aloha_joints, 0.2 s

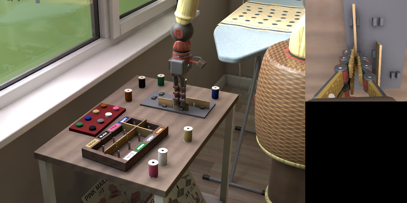R joints -4 27 43 99 -1 11 5, 480 35 786, 0 0 -100, 0 -100 0, 4. Torso joints 291. Camera -85 1468 1541, 39 -81 -44, -90 -43 -1
[-0.077, 0.463, 0.748, 1.730, -0.015, 0.198, 0.096, 0.03, 0.291]

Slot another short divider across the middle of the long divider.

[-0.078, 0.463, 0.748, 1.730, -0.015, 0.197, 0.096, 0.00, 0.291]
